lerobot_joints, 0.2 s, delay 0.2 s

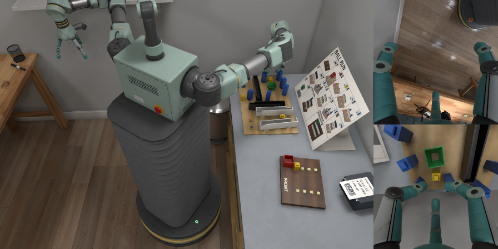R joints 91 24 -114 54 -100 86 91, 639 -236 103, 0 0 -100, -3 100 0, 36, tips 0 -26 147, 23 13 146, -23 13 147. L joints 101 41 72 115 -62 -119 -28, 49 608 279, 0 0 -100, 0 -100 0, 142, tips 0 82 147, 71 -41 147, -71 -41 147. Torso joints 418. Base. Camera -608 -653 1170, 49 42 -77, 58 -81 -7
{"right_j1.pos": 91.4, "right_j2.pos": 23.6, "right_j3.pos": -113.6, "right_j4.pos": 54.5, "right_j5.pos": -100.1, "right_j6.pos": 85.9, "right_j7.pos": 91.4, "right_grip.pos": 26, "right_thumb_x.pos": 0.0, "right_thumb_y.pos": -26.3, "right_thumb_z.pos": 146.6, "right_index_x.pos": 22.8, "right_index_y.pos": 13.4, "right_index_z.pos": 146.4, "right_middle_x.pos": -22.6, "right_middle_y.pos": 12.9, "right_middle_z.pos": 147.0, "left_j1.pos": 100.5, "left_j2.pos": 41.2, "left_j3.pos": 71.8, "left_j4.pos": 115.3, "left_j5.pos": -61.5, "left_j6.pos": -119.3, "left_j7.pos": -28.1, "left_grip.pos": 100, "left_thumb_x.pos": 0.0, "left_thumb_y.pos": 82.0, "left_thumb_z.pos": 146.6, "left_index_x.pos": 71.1, "left_index_y.pos": -41.1, "left_index_z.pos": 146.5, "left_middle_x.pos": -71.1, "left_middle_y.pos": -41.0, "left_middle_z.pos": 146.5, "t1.pos": 417.9, "forward.pos": 0.0, "left.pos": 0.0, "turn_left.pos": 0.0}

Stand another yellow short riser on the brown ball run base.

{"right_j1.pos": 89.5, "right_j2.pos": 23.6, "right_j3.pos": -113.4, "right_j4.pos": 54.5, "right_j5.pos": -100.5, "right_j6.pos": 83.9, "right_j7.pos": 92.1, "right_grip.pos": 26, "right_thumb_x.pos": 0.0, "right_thumb_y.pos": -26.2, "right_thumb_z.pos": 146.7, "right_index_x.pos": 23.3, "right_index_y.pos": 13.2, "right_index_z.pos": 146.4, "right_middle_x.pos": -22.9, "right_middle_y.pos": 13.4, "right_middle_z.pos": 147.0, "left_j1.pos": 100.5, "left_j2.pos": 41.2, "left_j3.pos": 71.8, "left_j4.pos": 115.3, "left_j5.pos": -61.5, "left_j6.pos": -119.3, "left_j7.pos": -28.0, "left_grip.pos": 100, "left_thumb_x.pos": 0.0, "left_thumb_y.pos": 82.0, "left_thumb_z.pos": 146.6, "left_index_x.pos": 71.1, "left_index_y.pos": -41.1, "left_index_z.pos": 146.5, "left_middle_x.pos": -71.1, "left_middle_y.pos": -41.0, "left_middle_z.pos": 146.5, "t1.pos": 417.9, "forward.pos": 0.0, "left.pos": 0.0, "turn_left.pos": 0.0}
